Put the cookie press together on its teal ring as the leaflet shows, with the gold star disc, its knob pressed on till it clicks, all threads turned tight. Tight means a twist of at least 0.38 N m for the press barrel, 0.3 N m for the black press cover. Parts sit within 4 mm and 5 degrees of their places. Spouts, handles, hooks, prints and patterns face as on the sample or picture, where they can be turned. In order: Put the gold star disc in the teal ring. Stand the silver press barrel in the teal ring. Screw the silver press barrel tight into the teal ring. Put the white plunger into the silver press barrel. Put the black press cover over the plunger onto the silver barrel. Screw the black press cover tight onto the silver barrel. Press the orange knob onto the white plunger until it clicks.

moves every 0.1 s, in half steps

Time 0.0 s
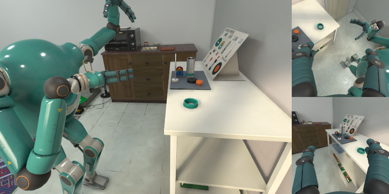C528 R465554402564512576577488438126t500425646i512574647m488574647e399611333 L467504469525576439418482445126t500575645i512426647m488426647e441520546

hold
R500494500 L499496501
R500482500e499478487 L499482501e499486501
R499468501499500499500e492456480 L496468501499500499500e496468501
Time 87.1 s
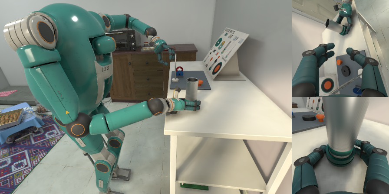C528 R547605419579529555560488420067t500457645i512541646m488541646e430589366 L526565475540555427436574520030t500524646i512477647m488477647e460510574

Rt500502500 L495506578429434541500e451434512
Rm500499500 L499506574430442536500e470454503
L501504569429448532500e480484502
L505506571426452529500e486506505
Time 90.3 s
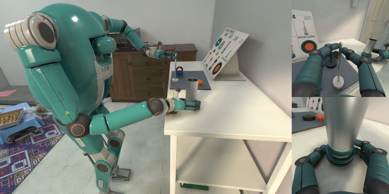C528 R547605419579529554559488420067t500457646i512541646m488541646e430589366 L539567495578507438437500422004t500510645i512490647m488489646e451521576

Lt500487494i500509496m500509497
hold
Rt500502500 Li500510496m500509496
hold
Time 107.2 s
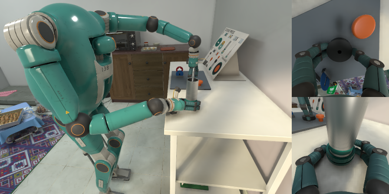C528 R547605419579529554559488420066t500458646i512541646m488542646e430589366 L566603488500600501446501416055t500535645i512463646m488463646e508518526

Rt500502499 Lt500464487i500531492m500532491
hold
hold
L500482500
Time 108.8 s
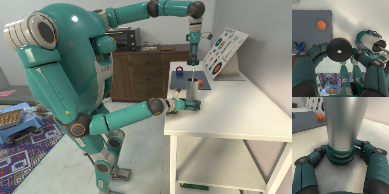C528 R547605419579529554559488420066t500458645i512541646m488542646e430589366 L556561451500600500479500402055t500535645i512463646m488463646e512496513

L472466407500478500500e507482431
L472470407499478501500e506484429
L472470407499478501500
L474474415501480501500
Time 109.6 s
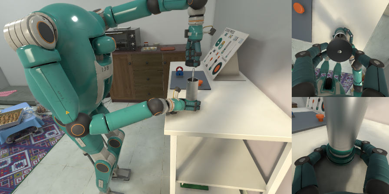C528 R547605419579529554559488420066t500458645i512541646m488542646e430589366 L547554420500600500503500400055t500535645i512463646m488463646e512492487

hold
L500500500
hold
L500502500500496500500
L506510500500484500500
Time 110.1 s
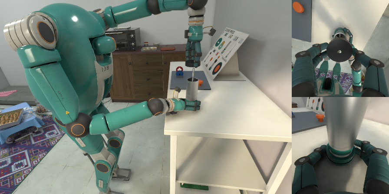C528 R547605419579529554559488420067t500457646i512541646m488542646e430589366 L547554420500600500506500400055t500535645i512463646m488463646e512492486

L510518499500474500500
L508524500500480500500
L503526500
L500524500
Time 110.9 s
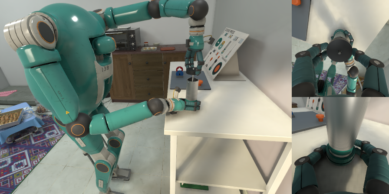C528 R547605419579529554559488420067t500457646i512541646m488542646e430589366 L548563420500600500517500401055t500535645i512463646m488463646e513497486

L500502500
Rm500497499
hold
L500502500
L501516501e500502500
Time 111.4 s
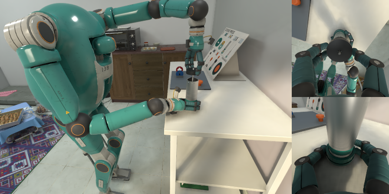C528 R547605419579529554559488420066t500457646i512541646m488541645e430589366 L548563420500600500517500401055t500535645i512463646m488463646e513498486

L501530501e501508499
L500532500
Rm500497500 L500530500
L500522500
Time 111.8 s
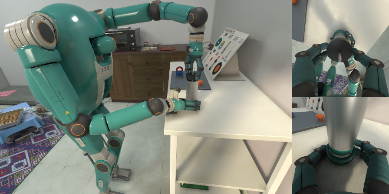C528 R547605419579529554559488420066t500457646i512541646m488541645e430589366 L548569420500600500517500401055t500535645i512463646m488463646e513500486

L500518500
L499516499
Rm500497501 L500514500
L500512500
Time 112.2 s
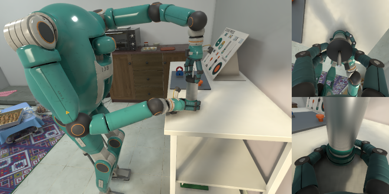C528 R547605419579529554559488420066t500458646i512541646m488542646e430589366 L548572420500600501517500401055t500535645i512464646m488464646e513502485

hold
Rm500497500
hold
Rm500498500 L501510501499504501500
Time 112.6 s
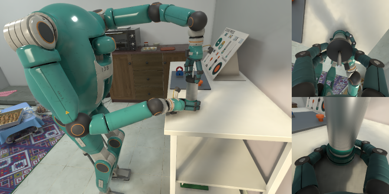C528 R547605419579529554559488420066t500458646i512541646m488542646e430589366 L548572420500600501517501401054t500535645i512464646m488464646e513502485

Rt500508499i500495500m500494500 L501510501497526500500
Rt500514498i500489499m500489499 L500510500497554500500
Rt500519497i500486499m500485499 L499510501499582499500
Rt500515498i500490499 L499512501499602499500e500506506
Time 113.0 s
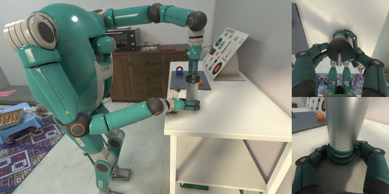C528 R547605419579529554559488420061t500461645i512535646m488542646e430589367 L548572420501600501470501405054t500535645i512464646m488464646e513503485

Rt500513498i500494499m500487499 L500512503499610501500e500506506
Rt500509499i500498500m500490500 L500512503499612501500e501510507
Rt500507499i500499500m500492500 L498512504500612500500e502512509
Rt500505500i500501500m500494500 L498512504500610500500e502510509
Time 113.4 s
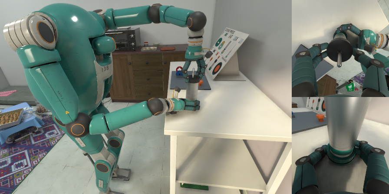C528 R547605419579529554559488420061t500460645i512536647m488542647e430589367 L548572420501600500409501458054t500535645i512464646m488464646e513503486

Rt500504500i500501500 L500512506500610500500e501510507
Rt500503500i500501500m500495500 L500512506500612500500e500510506
Ri500501500 L503512506500612500500e501510504
L503512506501610501500e501510504
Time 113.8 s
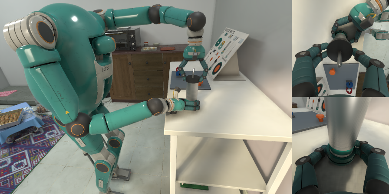C528 R547605419579529554559488420063t500459646i512536646m488542647e430589366 L547572420501600499408501539054t500535645i512464646m488464646e514504487

Rt500505500m500494500 L503512506503610500500e501510501
Rm500492499 L503512506501612499500e500510503
Rt500506499i500499500 L503512506501612499500e500510503
Rm500493499 L504512504501610499500e500508500
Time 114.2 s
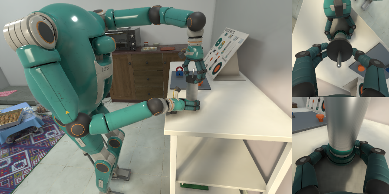C528 R547605419579529554559488420062t500459646i512536646m488542647e430589366 L548573421501600500466501594054t500535645i512464646m488464646e514505487

Rm500494500 L504512504501610499500e500508500
Rt500505500i500501500m500495500 L504512504501612499500e500508500
Rt500504500 L506512503501612499500e500508497
L504512502501610499500e500510497
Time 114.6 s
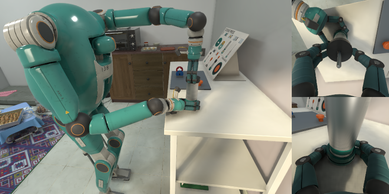C528 R547605419579529554559488420063t500459646i512536646m488542647e430589366 L548573421500600499547500588054t500535645i512464646m488464646e514506487

L504512502501610499500e500508497
Rt500505499m500493499 L504512502501612499500e500508497
Rt500506499i500499500m500492499 L504512502501612499500e500508497
L503512500501610499500e500508497
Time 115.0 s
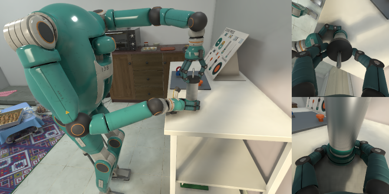C528 R547605419579529554559488420062t500459646i512536646m488542646e430589366 L548573421499600499597501525054t500535645i512464646m488464646e514507487

Rm500494500 L503512500502610496500e500506497
Rt500505500i500501500 L503512500502612496500e499506499
Rt500504500m500495500 L501512501500612497500e500506500
L500512500500606497500
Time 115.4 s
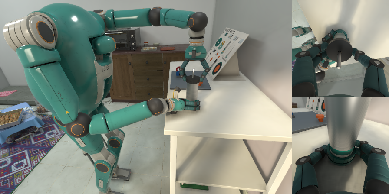C528 R547605419579529554559488420063t500460646i512537646m488542647e430589366 L548573420500600500584500446054t500535645i512464646m488464646e513507486

Rt500503500 L500510500500588497500
L501510501500564497500
Rt500504499 L501510501499536499500
Rt500505499i500499500m500492499
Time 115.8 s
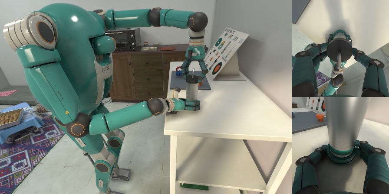C528 R547605419579529554559488420063t500460646i512537646m488542647e430589366 L548573420500600500556500417054t500535645i512464646m488464646e513508486

hold
Rm500493500
Rm500494500
Rt500504500i500501500
Rm500494500 Lt500481496i500515498m500516498
L501506501t500499500i500501500m500501500
L501504501t500501500i500499500m500499500
L501502501t500502500i500497500m500497500
Ri500499500 L501502501500486500500t500503500i500496500m500496500
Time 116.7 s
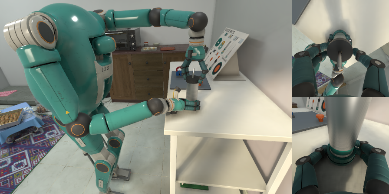C528 R547605419579529554559488420063t500460646i512537646m488543647e430589366 L548573420500600500557500418060t500539645i512462646m488461646e514508486

Rt500505499m500493499 L501502501500458500500t500508500i500492500m500492500
L500500503500430500500t500509500e501494504
L500500503499408501500t500507500m500495500
Rt500504500m500494500 L501500501499396501500t500502500
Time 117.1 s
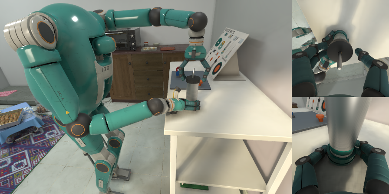C528 R547605419579529554559488420062t500460645i512537646m488542646e430589366 L549573421500600500593500463075t500547645i512455646m488455646e514507487

Rt500503500 L500502500501390501500e497496500
Ri500501500m500495500 L499502501501390501500i500500501
L499500501499392501500
L500502503499390501500e500498503
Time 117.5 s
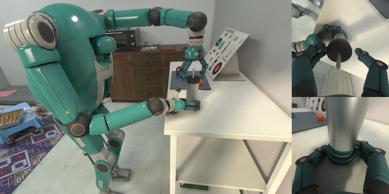C528 R547605419579529554559488420063t500460646i512537646m488543647e430589366 L549573421500600500590500543075t500546645i512454647m488455646e514507487

Ri500500501m500494500 L500502503500390503500
Rt500504499i500499500m500493499 L497500500500390503500
Rt500504500i500498500 L497502500500390503500e500496500
L497502500501390501500
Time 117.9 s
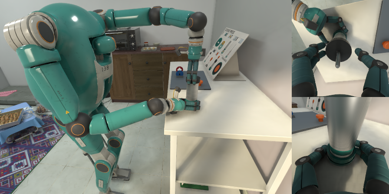C528 R547605419579529554559488420062t500460645i512536647m488542646e430589366 L548573421500600500528500596075t500546645i512455647m488455646e514506487

Rm500494500 L499502501501390501500
L497502500499392501500
Ri500500499m500495500 L499500499499392501500e501492501
Rt500503500 L499500499500390503500
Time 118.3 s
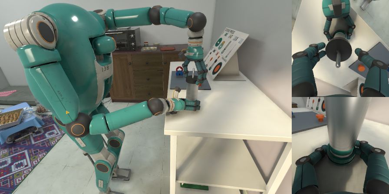C528 R547605419579529554559488420062t500460646i512536646m488542646e430589366 L548573421500600500449500586075t500546645i512455647m488455646e514505487

Ri500501500 L499500499500390503500
Ri500500501 L499500499499390501500
Rt500505499i500499500m500493499 L499500499500390500500e499492499
Ri500497500m500492499 L499500499501390501500
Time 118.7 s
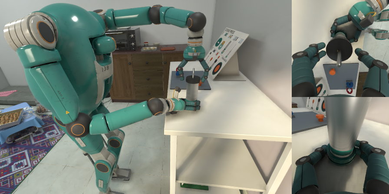C528 R547605419579529554559488420062t500460646i512536646m488542646e430589366 L548573421500600500402500519075t500546645i512455647m488455646e514504487

Ri500498500 L500500497500390503500
Ri500499500m500494500 L500504497500390503500e500496497
Rt500504500m500495500 L501502499500392500500
Rt500503500i500501500 L501500499500392500500
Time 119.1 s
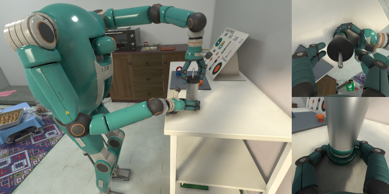C528 R547605419579529554559488420062t500460645i512536646m488542646e430589366 L548573420500600500420500441075t500546645i512455647m488455646e514503486

Rm500495500 L501498499499390501500
Rt500502500 L501500499500390503500e499492496
Rt500503500 L501500499500390503500
Rt500504500i500499500m500493500 L501500499500404500500
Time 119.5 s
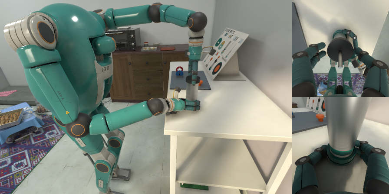C528 R547605419579529554559488420063t500459646i512537646m488542646e430589366 L548573420500600500489500401075t500546645i512455647m488455646e513502485

Rt500505500m500492500 L501500501500426500500
L501500501500452500500
Rm500494500
L500500500500496500500
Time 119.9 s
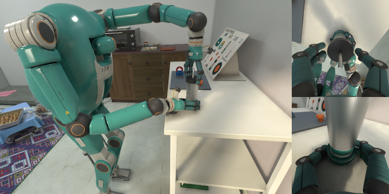C528 R547605419579529554559488420062t500460646i512536646m488542647e430589366 L548573420501600500518500402075t500546645i512455647m488455646e514502486

Rt500504499 L500500500
Rt500503499m500495499
Lt500497501i500501500m500502501
Rt500503500 L500498497t500489500i500507500m500508500
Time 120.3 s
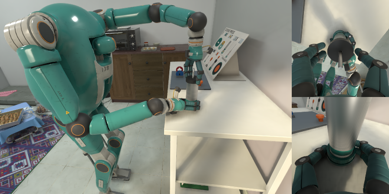C528 R547605419579529554559488420062t500460645i512536646m488542646e430589366 L548573420501600500518500402073t500545645i512455647m488455647e513502486

Lt500495500i500505499m500505500
L500498497t500495500i500505500m500505500
Lt500495500i500505500m500505500
Rt500504500m500494500 Li500505500m500505500
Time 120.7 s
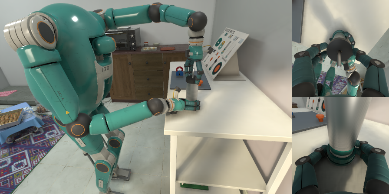C528 R547605419579529554559488420063t500460645i512536646m488542646e430589366 L548572420501600500518500402060t500538645i512461647m488461647e513502485

Lt500495500i500505500m500501500
Lt500492499i500506500m500506500
Lt500478494i500517497m500517497
Lt500466488i500527494m500528494
L500500500500514500500t500464486i500529492m500529492
L500502500500540500500t500463486i500531492m500531492
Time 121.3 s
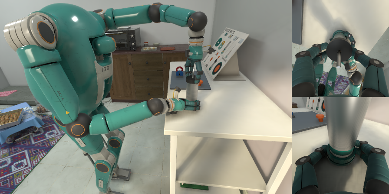C528 R547605419579529554559488420062t500460646i512536646m488542646e430589366 L548573420500600500509500400055t500534645i512463647m488463646e513502485

Rt500503500i500500501m500495500 L499502501500570500500e499500499
L499504501500592500500
L499506501500604500500
L499506501499610499500
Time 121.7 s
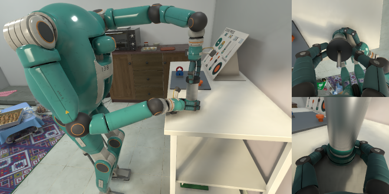C528 R547605419579529554559488420063t500460646i512537647m488542646e430589366 L548573419500600500443500418054t500534645i512463646m488463646e513503485

L499508501500610497500e501504504
L499510501500610497500e501502501
L500510503500610500500e503506503
L500512503500610500500e503510503
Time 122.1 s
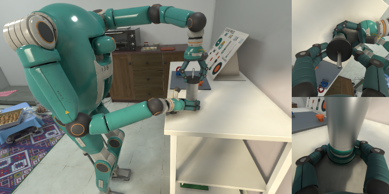C528 R547605419579529554559488420063t500460646i512537647m488543647e430589366 L547573420500600500401500487054t500534645i512463646m488463646e513504486

L501514501501610499500e501512501
L501514501501610499500e500512503
L503516503500610500500e500510503
L503516503500610500500
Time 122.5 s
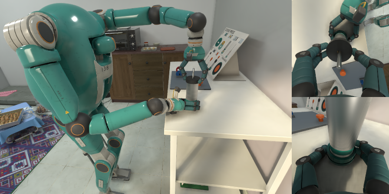C528 R547605419579529554559488420063t500460646i512537647m488543647e430589366 L547573420500600500424500565054t500534645i512463646m488463646e514505486

L501514501500610497500
L503514500500610497500
L503514500500610500500e500508500
L503514500500610500500e500504500
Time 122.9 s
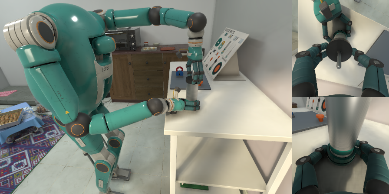C528 R547605419579529554559488420063t500460646i512537647m488543647e430589366 L548573421500600500496500600054t500534645i512463646m488463646e514506486

L503514500500610497500e501506501
L501514499499610499500e501508501
L501514499500610500500e500510500
L501514499500610500500e499510499
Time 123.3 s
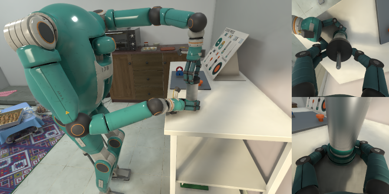C528 R547605419579529554559488420063t500460646i512537647m488543647e430589366 L548573421500600500571500570054t500534645i512463646m488463646e514506486

L501514499499612499500e499510499
L501514499499610499500e500508500
L500514497501610499500
L500512497501610499500
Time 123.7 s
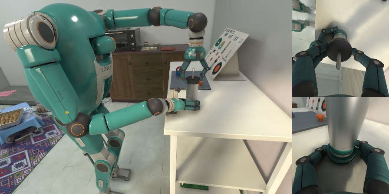C528 R547605419579529554559488420063t500460646i512537647m488543647e430589366 L549573420500600500600500495054t500534645i512463646m488463646e514507486

L499512499500610500500
L499512499500610500500e500506500
L499512499500598497500e500502500
L500512500500576497500e500504500
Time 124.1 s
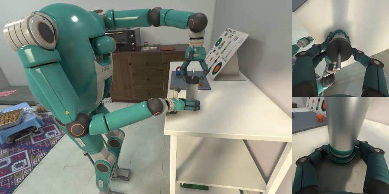C528 R547605419579529554559488420063t500460646i512537647m488543647e430589366 L548573420500600500569500427054t500534645i512463646m488463646e514507486

L499512501500548500500
L499512501500522500500
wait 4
R503502500
hold
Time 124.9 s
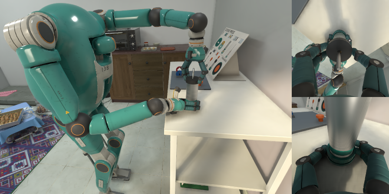C528 R547605419579529554559488420063t500459646i512537647m488542646e430589366 L548573420500600500556500417055t500535645i512463647m488463646e514507485

hold
L500508503t500472492i500524495m500524495
Ri500500499 L500504503t500490498i500508499m500508499
L501502501t500501500i500499500m500499500
L500502500500494500500t500502500i500498500m500498500
Rm500494500 L500502500500472500500t500502500i500497500m500497500
Rt500504500i500499500m500493500 L500502503500448500500t500503500i500496500m500496500
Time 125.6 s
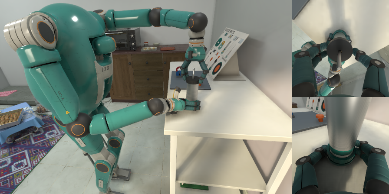C528 R548605419579529554559488420063t500459646i512537646m488542647e430589366 L548573420500600500568500426061t500538645i512460647m488460646e514507485

L500502503499424501500t500510500i500491500m500492500
L501500501499406501500t500511500i500494500m500495500e500494503
Rt500505499m500494500 L501500501500398503500t500507500
L500500503501396501500t500502500
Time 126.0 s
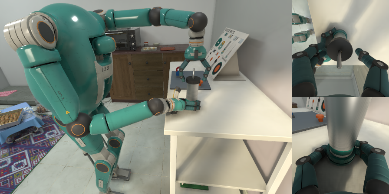C528 R548605419579529554559488420062t500460646i512536646m488542647e430589366 L549573420500600500599500488076t500548645i512454647m488455646e514507486

L499504501501396501500
Rt500503500m500495500 L499502501499398501500e501496501
L499502501499398501500
L499500501500396503500t500499500
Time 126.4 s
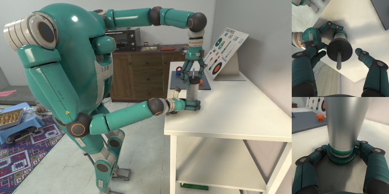C528 R548605419579529554559488420063t500459646i512536647m488542647e430589366 L548573421500600500579500562076t500547645i512454647m488455646e514506487

Rm500494500 L497502500500396503500e500496497
Rt500504499m500493499 L497502500501398501500
Rt500505499 L499500499501398501500
L499502499499398501500
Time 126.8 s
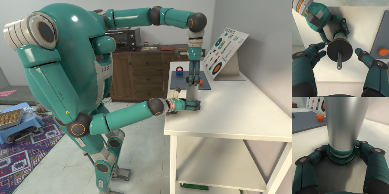C528 R548605419579529554559488420062t500460645i512536647m488542647e430589366 L548573420500600500512500599075t500547645i512454647m488455646e514506486

Rm500494500 L500502500499396501500e500494503
Rt500504500m500495500 L500500500500396503500
Rt500503500 L499500499501398501500
Ri500501500 L497502497501398501500
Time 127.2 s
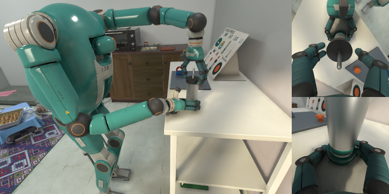C528 R548605419579529554559488420063t500460645i512536647m488542647e430589366 L548574420500600501439499579075t500547645i512454647m488455646e513505486

L499500499499396501500e500494500
Ri500499500 L500500500499400501500
Rt500504500m500493500 L500500500500420500500
Rt500505500 L499504499501442501500
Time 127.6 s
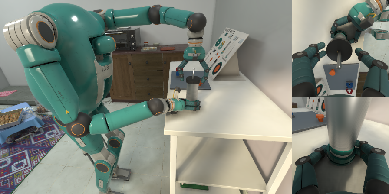C528 R548605419579529554559488420062t500460646i512536647m488542647e430589366 L547573420500600500403500524075t500547645i512454647m488455646e513505486

L501502499500468500500
Rt500504500m500494500 L500500500
hold
L500500500
Ri500501500m500495500 Lt500496500i500504500m500503500
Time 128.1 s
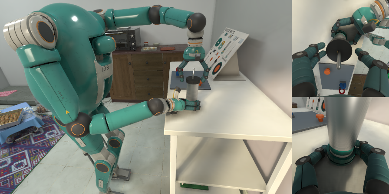C528 R548605419579529554559488420062t500460646i512536647m488542647e430589366 L547573420500600500401500515075t500547645i512454647m488455646e513505486

L501500499t500493500i500505500m500505500
Ri500499500 L501498499t500497500i500503500m500503500
Rm500494499 Lt500495500i500505500m500505500
Rm500493499 Lt500495500i500505500m500505500
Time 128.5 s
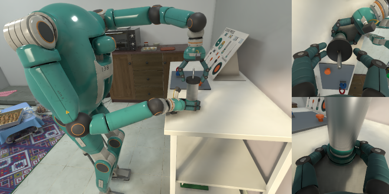C528 R548605419579529554559488420062t500460646i512536647m488542647e430589366 L548573420500600500401500516066t500542645i512458647m488459646e513505486

Rm500494499 Li500505500m500505500
Lt500495500i500505500m500505500
Lt500495500i500505500m500499500
Ri500501500m500495500 Lt500493499i500506499m500506499
Rt500503500 Lt500479495i500516497m500517497
Lt500467489i500526494m500528494
